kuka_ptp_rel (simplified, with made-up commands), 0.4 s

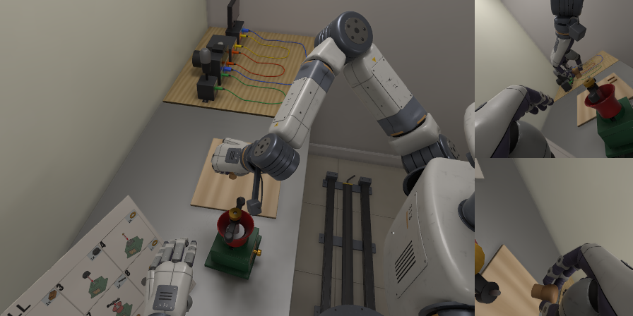R joints 132 21 -117 112 79 -91 74, 522 -137 208, 3 -54 -84, 100 -2 5, 20, tips 15 27 124, 25 60 125, 6 64 125, -10 43 56, -22 42 51. L joints 58 52 -38 98 123 -64 -47, 538 150 203, 10 -56 -82, -15 81 -57, 96, tips 15 12 123, 21 -106 124, 4 -106 125, -13 -107 122, -28 -104 102. Torso joints 628. Base. Camera 375 408 835, 17 -67 -72, -97 -24 0

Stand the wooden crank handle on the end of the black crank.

R: PTP_REL {A1 0.73, A2 -14.20, A3 1.65, A4 -2.81, A5 3.07, A6 -7.79, A7 -0.16}
R: GRIP(5.1)
L: PTP_REL {A1 -0.09, A2 -0.04, A3 -0.07, A4 0.10, A5 -0.11, A6 0.13, A7 -0.01}
SET_torso({t1 1.3})
